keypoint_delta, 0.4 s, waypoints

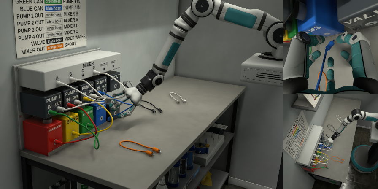R -107 554 1538, -74 65 -18, 68 70 -23, 56, tips 0 -36 147, 34 -11 146, 21 29 146, -21 29 147, -34 -11 146. Base. Camera 641, 1 29 96, 100 -3 0

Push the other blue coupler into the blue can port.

R484528497501493487487479475t500505500i496502500m497496500r503496500l504501500 B500500500
